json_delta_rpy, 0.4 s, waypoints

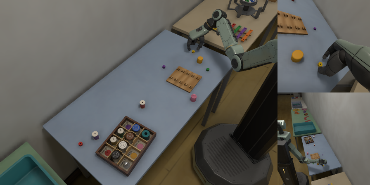R 87 -586 39, 1 1 -100, 91 -41 0, 22, tips 19 28 149, 20 85 150, 8 52 89, -13 49 80. Base. Camera 916 355 1025, -25 -59 -77, -90 43 -4

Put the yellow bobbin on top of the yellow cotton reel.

{"arm": {"position": {"x": -3.2, "y": -1.9, "z": -0.7}, "rotation": {"roll": -0.1, "pitch": 0.5, "yaw": -0.2}, "thumb": {"thumb_x": -0.1, "thumb_y": 0.1, "thumb_z": 0.0}, "index": {"index_x": -0.1, "index_y": -0.4, "index_z": -0.1}, "middle": {"middle_x": -0.1, "middle_y": 0.1, "middle_z": 0.2}, "ring": {"ring_x": 0.0, "ring_y": -0.1, "ring_z": -0.6}}}
